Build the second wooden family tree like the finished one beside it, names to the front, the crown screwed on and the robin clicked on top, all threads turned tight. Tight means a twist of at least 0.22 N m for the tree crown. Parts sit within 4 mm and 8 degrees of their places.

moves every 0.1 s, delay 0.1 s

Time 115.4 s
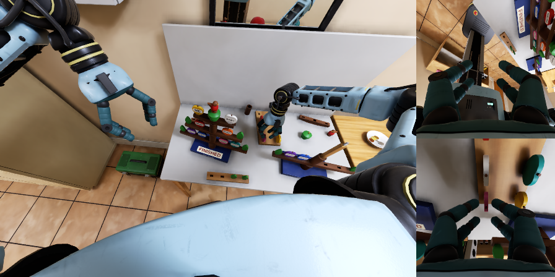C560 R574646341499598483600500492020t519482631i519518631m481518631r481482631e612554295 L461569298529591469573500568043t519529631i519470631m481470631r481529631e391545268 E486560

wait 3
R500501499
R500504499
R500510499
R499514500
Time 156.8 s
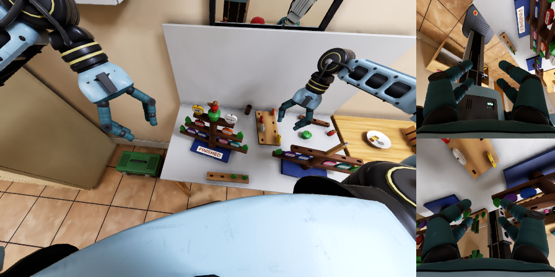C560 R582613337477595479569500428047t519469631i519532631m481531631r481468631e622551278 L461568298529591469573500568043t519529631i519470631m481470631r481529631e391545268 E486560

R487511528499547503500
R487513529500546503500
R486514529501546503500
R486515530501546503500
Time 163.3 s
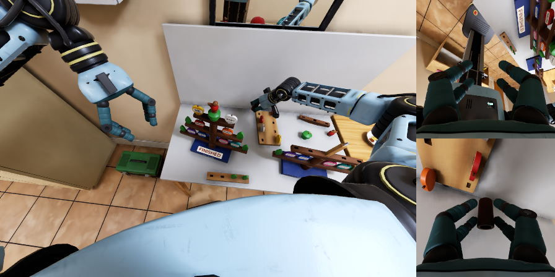C560 R570639379484589543407501463026t519479631i519521631m481522631r481478631e613560292 L461568298529591469573500568043t519529631i519470631m481470631r481529631e391545268 E486560

R534458463500477500500
R533459460499473501500
R532461459499470501500
R531462457500467501500r500505499
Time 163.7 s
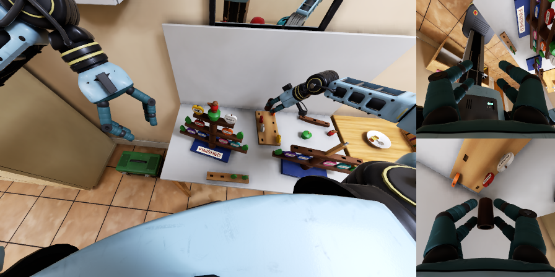C560 R582624366473589537420501440026t519479631i519521631m481522631r481478631e622552277 L461568298529591469573500568043t519529631i519470631m481470631r481529631e391545268 E486560

R531464455500466501500r500506499
R531465454500467501500e507493466
R532466453500468501500m500494499e504496470
R531467452500469501500r500506499e503499471
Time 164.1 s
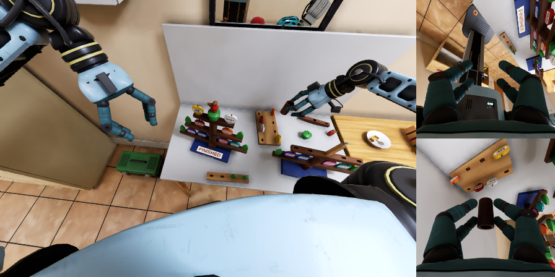C560 R595609348459589521455501411026t519479631i519521631m481522631r481478631e626547259 L461568298529591469573500568043t519529631i519470631m481470631r481529631e391545268 E486560

R531467451500470501500
R530468451500472501500
R530468451500475500500
R529468450499477500500
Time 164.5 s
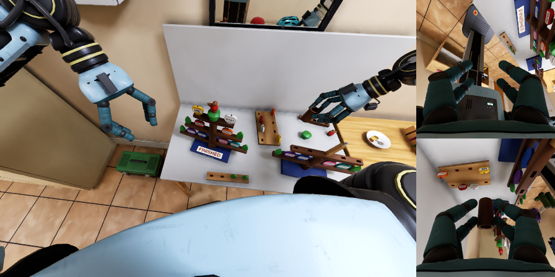C560 R606598330453588507489502401026t519479631i519521631m481522631r481478631e626546249 L461569298529591469573500568043t519529631i519470631m481470631r481529631e391545268 E486560

R528469450499478500500
R526473453499480500500m500493499e498500482
R523479459499482500500e497496483
R518487468499486500500r500507498e497490488
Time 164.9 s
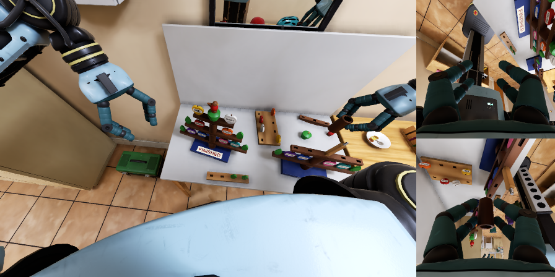C560 R615589315453588496512502401026t519479631i519521631m481522631r481478631e626545242 L461569299529591469573500568043t519529631i519470631m481470631r481529631e391545268 E486560

R513494476499490500500m500493498e497485492
R507500486499494500500e498488497
R503503493e499491500
R500503497e499494500
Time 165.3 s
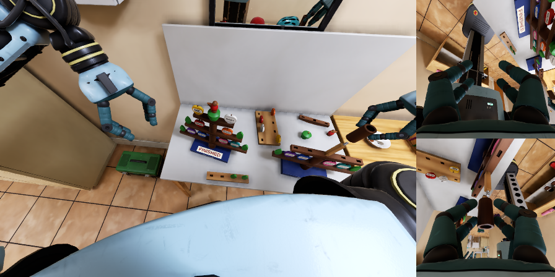C560 R621586306454588489526501403026t519479631i519521631m481521632r481478631e624540238 L461569299529591469573500568043t519529631i519470631m481470631r481529631e391545268 E486560

hold
Rm500493497
hold
Rr500508498
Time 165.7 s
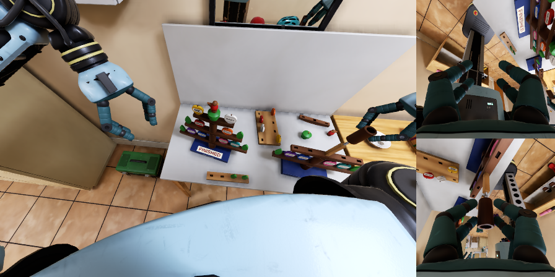C560 R621587305455588488526501404026t519479631i519521631m481521631r481478631e624539238 L461568299529591469573500568043t519529631i519470631m481470631r481529631e391545268 E486560

hold
hold
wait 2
R499501498r500508497
R499504498
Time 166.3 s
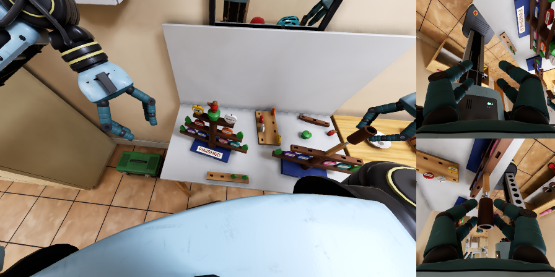C560 R621587305455588488526501404026t519479631i519521631m481521631r481478631e624539238 L461568299529591469573500568043t519529631i519470631m481470631r481529631e391545268 E486560

R499508498m500492498
R499512499
R499516499r500508498
R499518499
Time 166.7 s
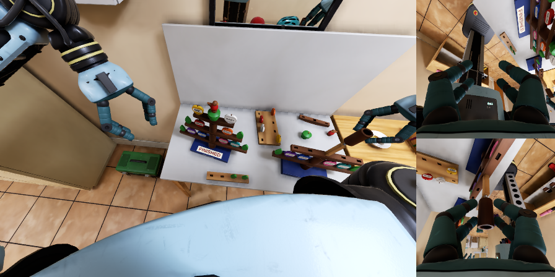C560 R621591305454588488526501403026t519479631i519521631m481522631r481479631e624539238 L461568299529591469573500568043t519529631i519470631m481470631r481529631e391545268 E486560

R499522498
R500526498
R500532499
R500536499
